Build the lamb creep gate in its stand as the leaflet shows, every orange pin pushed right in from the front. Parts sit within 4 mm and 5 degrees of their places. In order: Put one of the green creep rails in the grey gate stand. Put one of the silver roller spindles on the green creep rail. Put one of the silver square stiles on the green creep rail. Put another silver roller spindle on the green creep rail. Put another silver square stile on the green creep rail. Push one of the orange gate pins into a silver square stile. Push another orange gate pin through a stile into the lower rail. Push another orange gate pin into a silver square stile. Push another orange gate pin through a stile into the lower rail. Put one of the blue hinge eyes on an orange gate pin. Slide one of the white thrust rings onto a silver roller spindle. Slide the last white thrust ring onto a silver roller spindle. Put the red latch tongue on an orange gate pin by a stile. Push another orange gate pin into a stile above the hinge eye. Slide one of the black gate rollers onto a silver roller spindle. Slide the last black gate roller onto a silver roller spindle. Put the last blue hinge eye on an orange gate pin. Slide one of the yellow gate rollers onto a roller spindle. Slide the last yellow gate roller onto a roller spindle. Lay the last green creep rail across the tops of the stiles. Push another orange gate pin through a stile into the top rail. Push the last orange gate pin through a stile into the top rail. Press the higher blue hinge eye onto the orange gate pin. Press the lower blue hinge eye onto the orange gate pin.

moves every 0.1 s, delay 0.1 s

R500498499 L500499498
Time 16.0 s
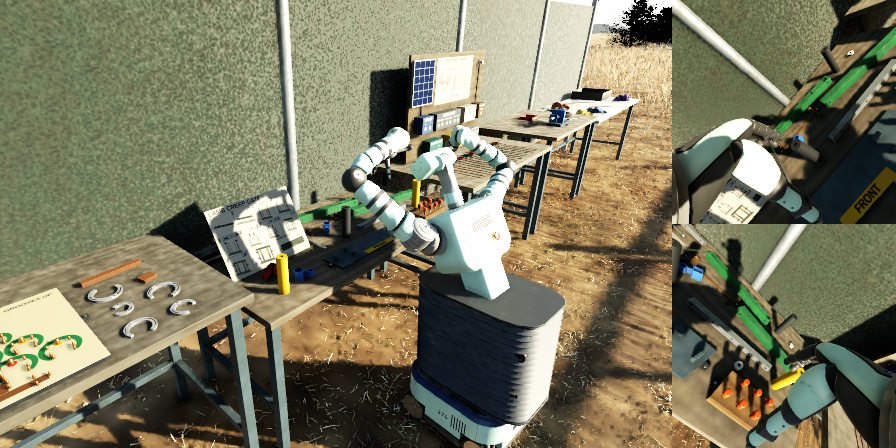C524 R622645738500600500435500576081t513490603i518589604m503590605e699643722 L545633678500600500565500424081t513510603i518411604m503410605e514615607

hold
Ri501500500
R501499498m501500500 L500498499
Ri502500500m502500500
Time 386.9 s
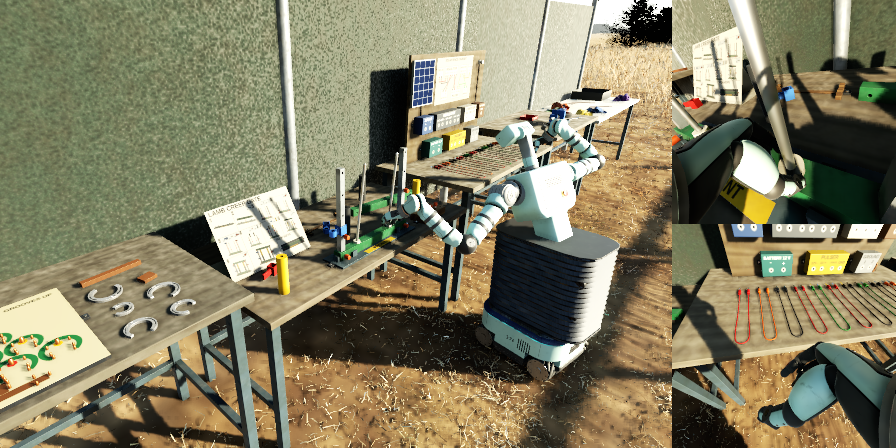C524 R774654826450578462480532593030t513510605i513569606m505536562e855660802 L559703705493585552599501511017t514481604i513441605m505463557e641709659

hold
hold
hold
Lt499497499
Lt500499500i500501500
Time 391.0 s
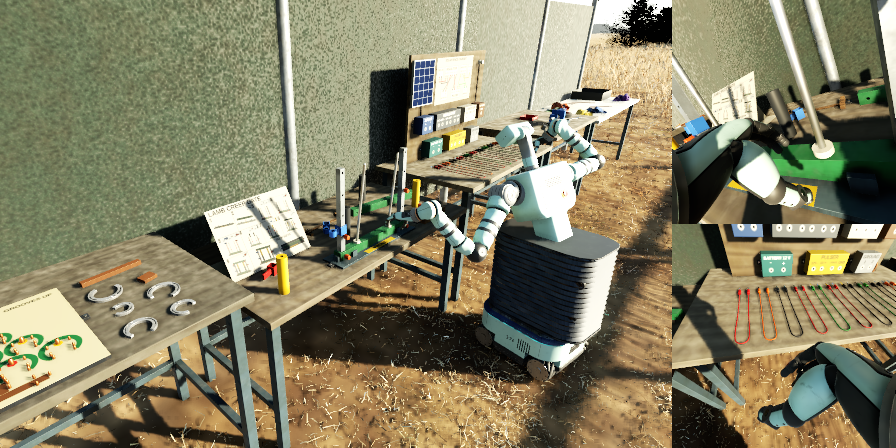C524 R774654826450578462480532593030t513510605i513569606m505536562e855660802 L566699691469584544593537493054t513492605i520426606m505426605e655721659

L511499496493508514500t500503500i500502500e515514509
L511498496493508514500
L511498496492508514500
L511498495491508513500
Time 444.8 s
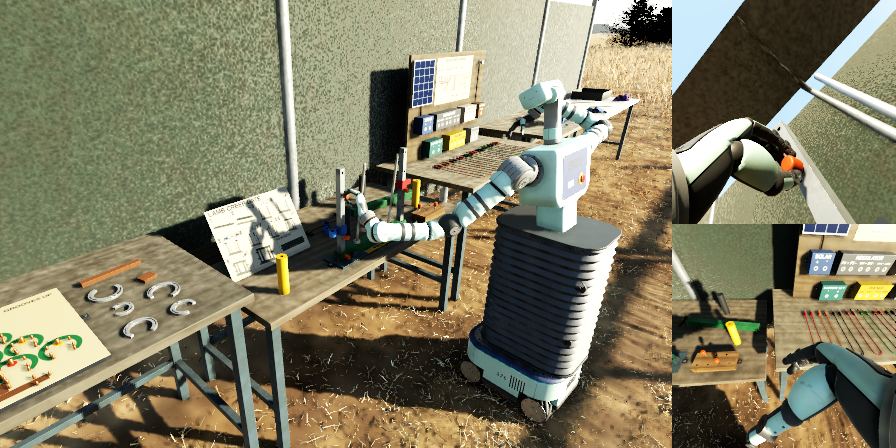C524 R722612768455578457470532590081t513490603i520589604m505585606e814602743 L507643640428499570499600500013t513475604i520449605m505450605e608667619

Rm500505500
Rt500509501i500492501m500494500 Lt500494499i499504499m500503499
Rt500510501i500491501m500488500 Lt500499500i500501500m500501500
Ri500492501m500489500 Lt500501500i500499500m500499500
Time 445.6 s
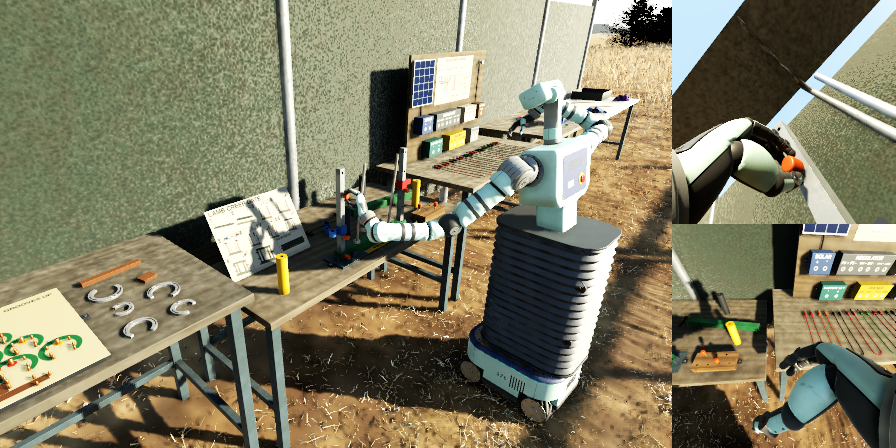C524 R722612768455578457470532590063t513502604i520577605m505578605e814602743 L507643640428499570499600500019t513478604i520446605m505447605e608667619

Lt500507500i500492500m500491500
Ri500499500
Lt500501500
hold
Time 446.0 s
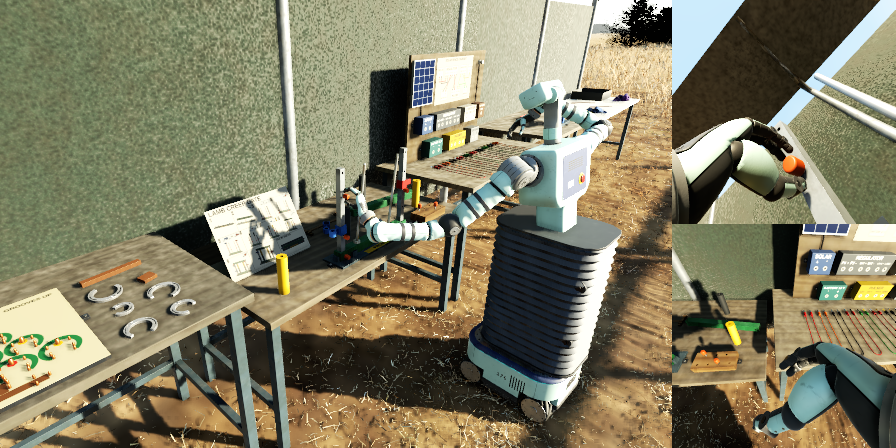C524 R722612768455578457470532590063t513502604i520576605m505577605e814602743 L507643640428499570499600500033t513484604i520438605m505438605e608667619

hold
L504498497m501500500
L511498490
L518497484
L522495482500500499500
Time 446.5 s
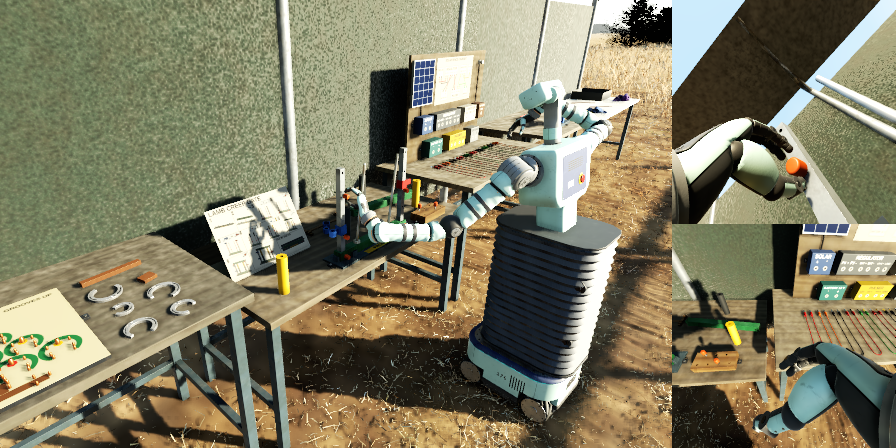C524 R722612768455578457470532590063t513502604i520576605m505577605e814602743 L510643637428499570499600500033t513483604i520438605m506438605e612670617

L525489484500503498500
L530477489500507496500
L534468493501509493500e521510468
L538465496501511492500
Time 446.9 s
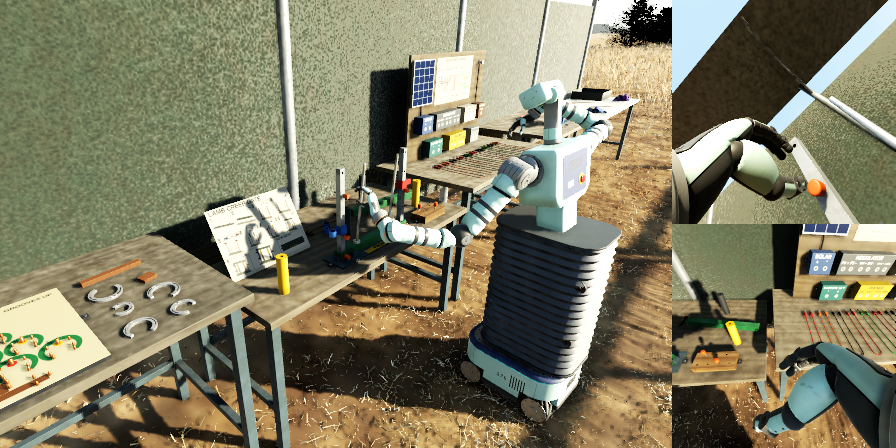C524 R722612768455578457470532590063t513502604i520576605m505577605e814602743 L522636631433504574505600500033t513483604i520438605m506438605e621677606

L540466497501512491500
L541468497500512491500
L542469497500512491500
L542470497501512490500
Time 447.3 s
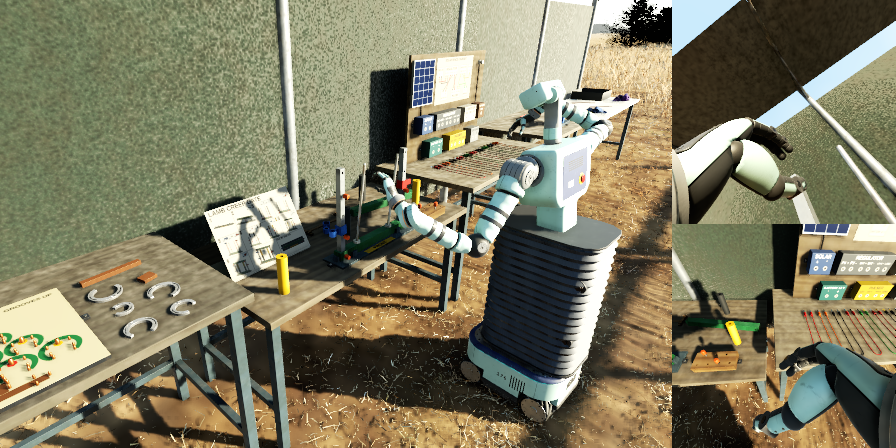C524 R723612768455578457470532590063t513502604i520576605m505577605e814602743 L541622630447513584520598497033t513483604i520438605m506438605e630675586

L543471497501512490500
L543471497500511490500
L539473497500510491500
L530478498500508493500
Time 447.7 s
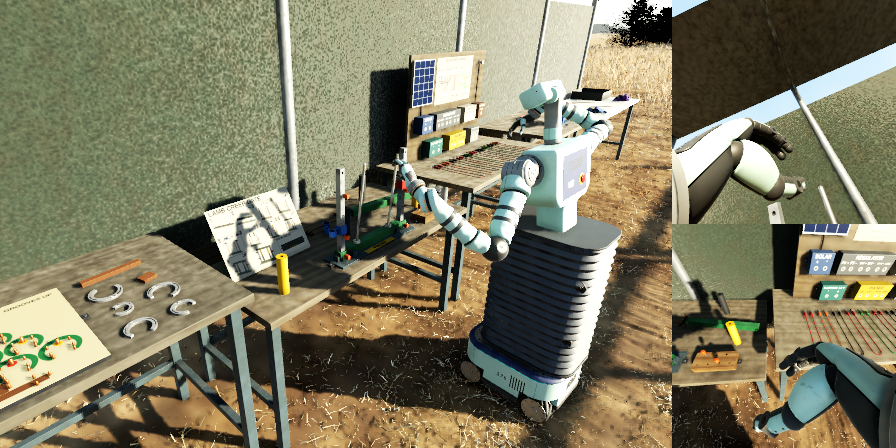C524 R723612768455578457470532590063t513502604i520576605m505577605e814602743 L560610629465520591534594493033t513483604i520438605m506438605e638665567

L520485499500505495500
L509492499
hold
hold
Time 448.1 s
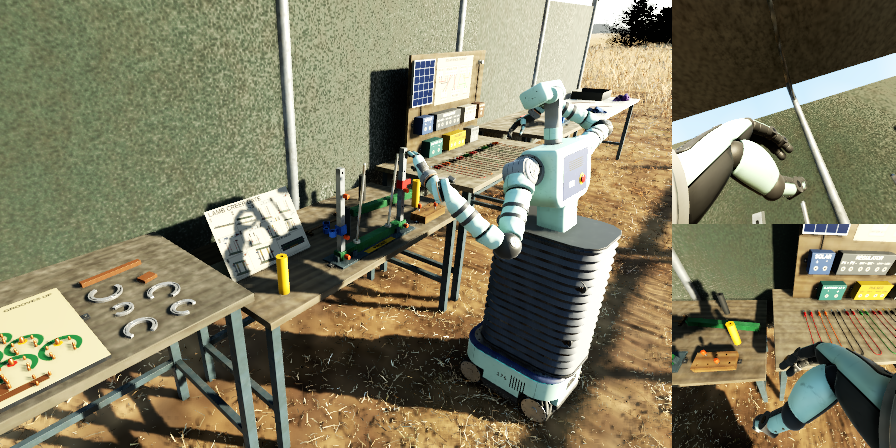C524 R723613768455578457470532590063t513502604i520576605m505577605e814602743 L567605629472523593540591490033t513483604i520438605m506438605e640661562

L500499499501500500500
hold
hold
B500501501
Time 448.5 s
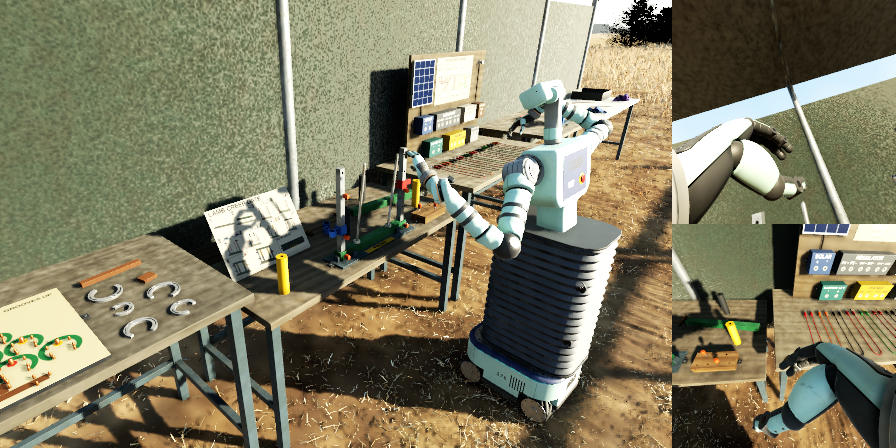C524 R722612768455578457470532590063t513502604i520576605m505577605e814602743 L567605629472522593540591491033t513483604i520438605m506438605e640661563

B500506503
B501513505
B502521509
B503528512
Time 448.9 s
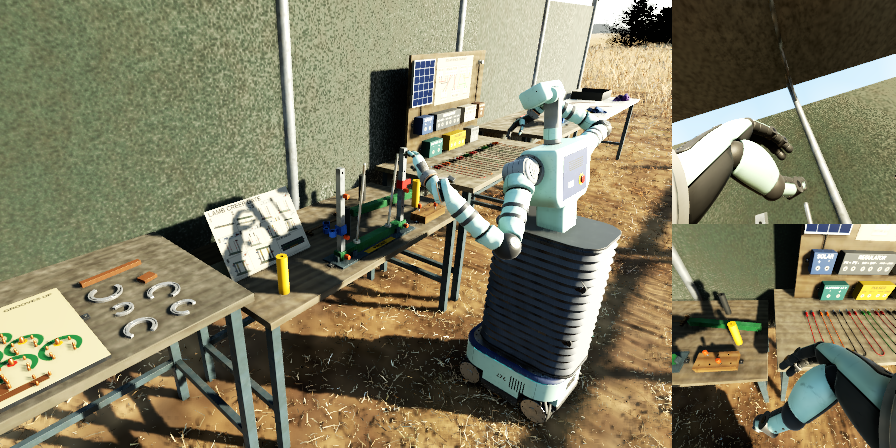C524 R719613767455578456469532589063t513502604i520576605m505577605e808602742 L565605625470522593540591491033t513483604i520438605m506438605e637661558

L497501496 B503535515
B503542518
B503547521
B503552524
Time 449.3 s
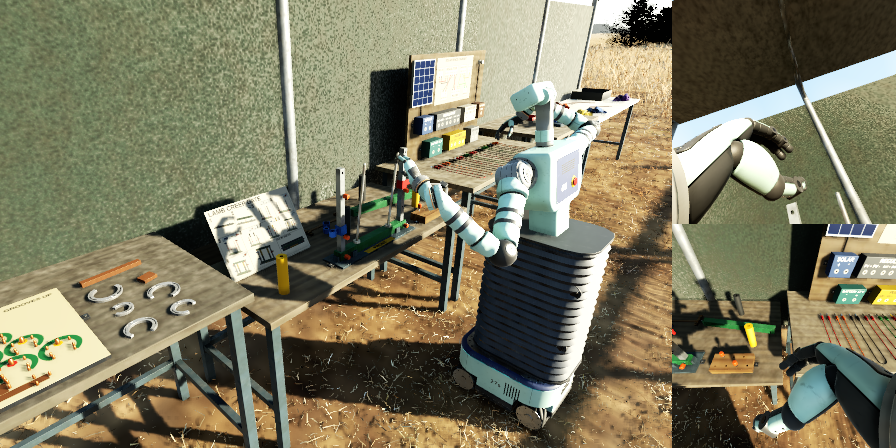C524 R698613756458578454464532588063t513502604i520576605m505577605e788602735 L552605607466522591540591493033t513483604i520438605m506438605e628661543

B504557526
B504562527
B504565528
B504567529
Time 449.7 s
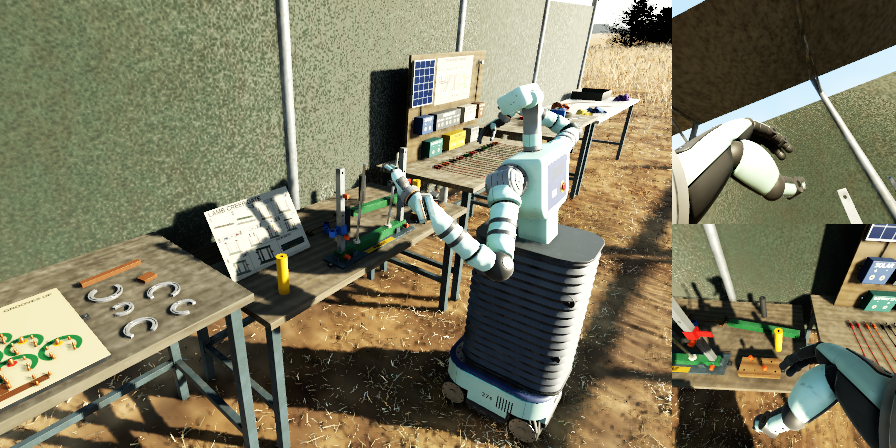C524 R669613738461578451457532585063t513502604i520576605m505577605e759602724 L535605577458522588541591497033t513483604i520438605m506438605e615661518

B505569530
B504569531
B504569531
B504568530
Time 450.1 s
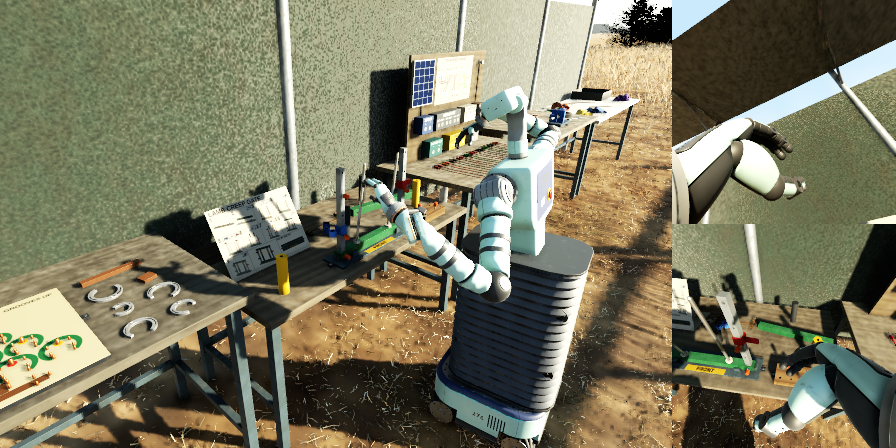C524 R636613713466578448450532580063t513502604i520576605m505577605e727602708 L518605540450522584541591501033t513483604i520438605m506438605e603661490

B504566529
B504564528
B504560527
B504556525
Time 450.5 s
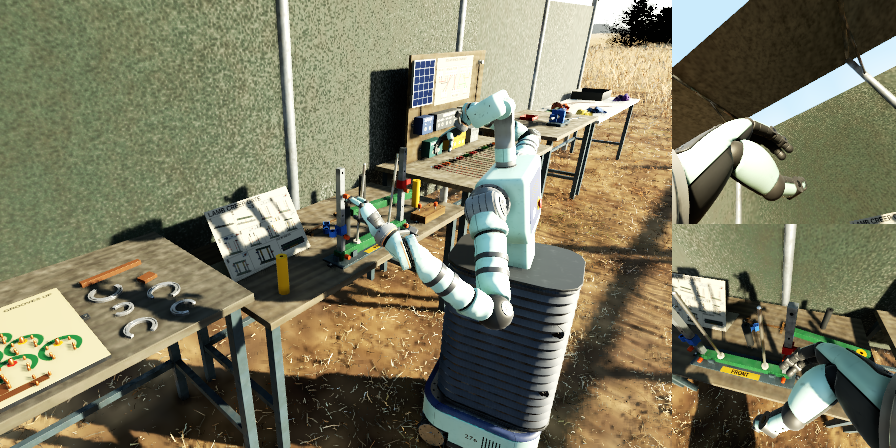C524 R607612686471578445443532575063t513502604i520576605m505577605e698602691 L505605504443522579541591504033t513483604i520438605m506438605e595661462

B504551522
B503545520
B503538517
B502532514
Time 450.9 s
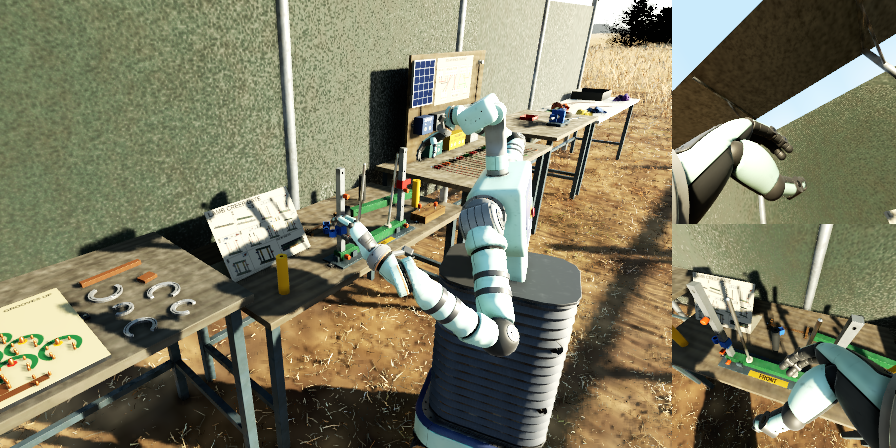C524 R587612665475578443438532571063t513502604i520576605m505577605e679602677 L497606476438522575541591507033t513483604i520438605m506438605e590661442

B502526511
B502518508
B501510505
hold
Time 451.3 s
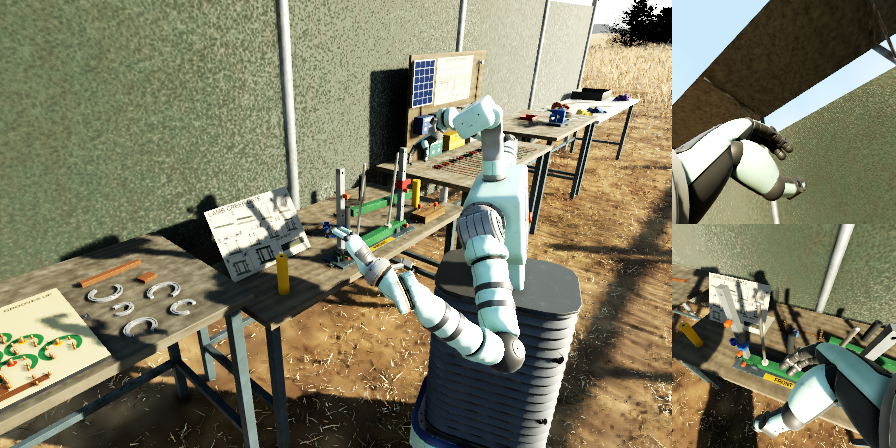C524 R578612655477579443435532569063t513502604i520576605m505577605e671602670 L494606463435522573540591509033t513483604i520438605m506438605e589661434

hold
hold
hold
hold
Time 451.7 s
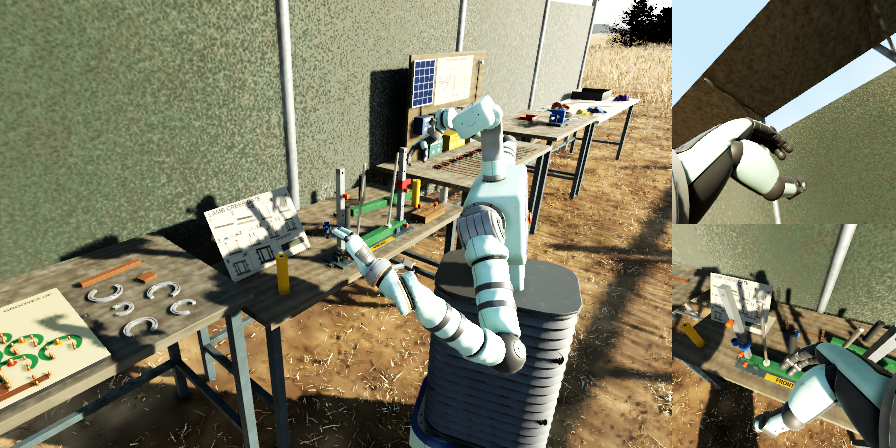C524 R578613656477578442435532569063t513502604i520576605m505577605e671602670 L495605464435522573540591508033t513483604i520438605m506438605e589661434

hold
hold
hold
R501508506501501503500
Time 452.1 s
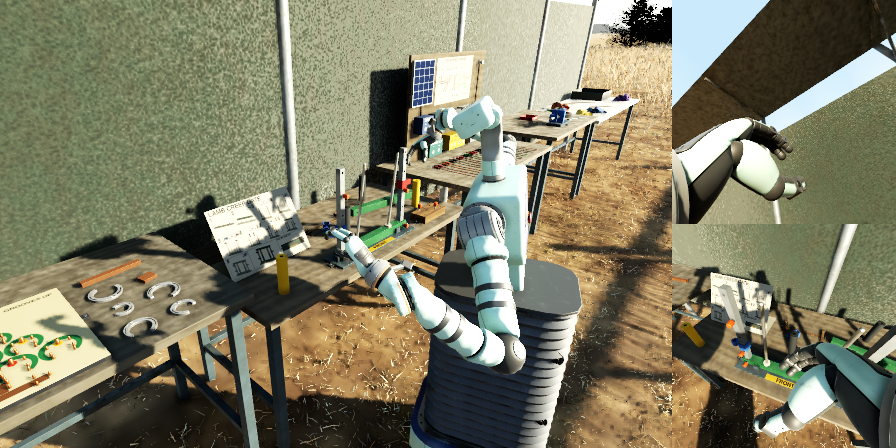C524 R578612655477578442435532569063t513502604i520576605m505577605e671602670 L495605463435522573540591508033t513483604i520438605m506438605e589661434

R499519512502502506500
R496530517502503509500
R492537521502504512500
R487539522502506513500
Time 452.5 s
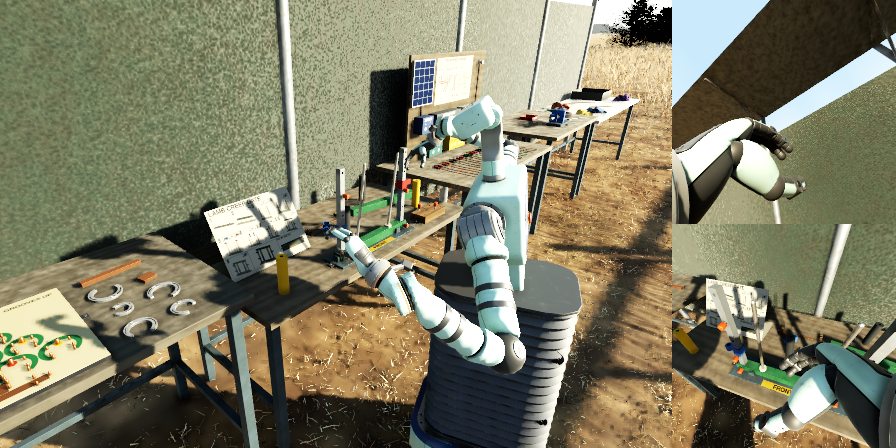C524 R576623661467577445435523572063t513502604i520576605m505577605e677613669 L495605463435522573540591508033t513483604i520438605m506438605e589661434

R484538521502507512500
R481536520502507511500
R479533519501508510500
R477530518501508510500e489521503
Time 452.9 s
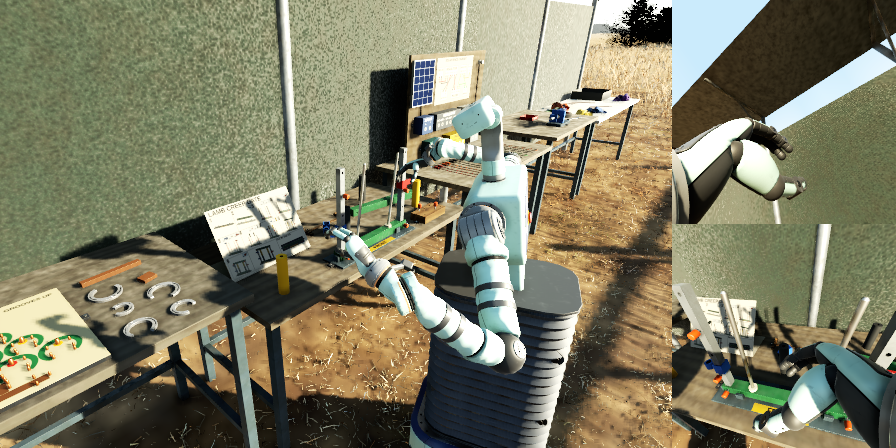C524 R567640671449571451439510579062t513502604i520576605m505577605e677623669 L495605463435522573540591508033t513483604i520438605m506438605e589661434

R477528518500509510500e487528502
R476528518500510509500e483534501
R474528518500510508500e479541499
R471529519499511508500
